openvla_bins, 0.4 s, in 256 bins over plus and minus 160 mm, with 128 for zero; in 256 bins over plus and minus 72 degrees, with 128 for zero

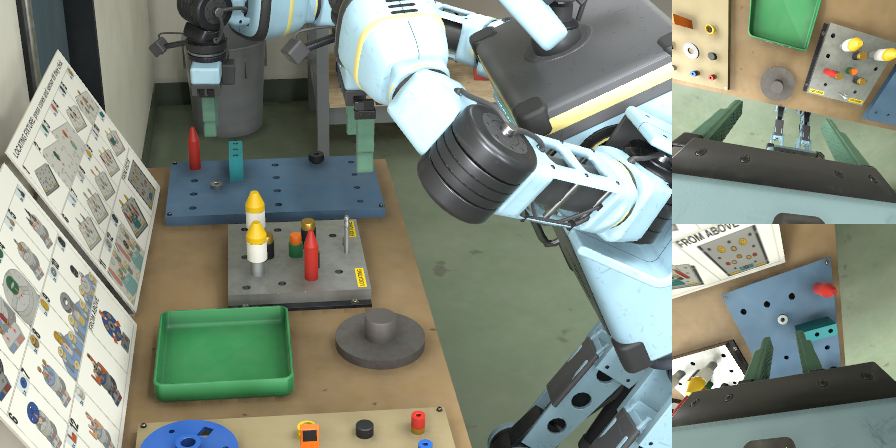R -213 -170 1914, 0 88 47, -2 -47 88, 33. L 30 -104 1436, 0 89 46, -9 -46 88, 110. Base. Camera 855, 0 -89 -46

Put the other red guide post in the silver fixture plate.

100 110 178 128 130 129 76 128 128 128 128 128 128 255 128 128 128
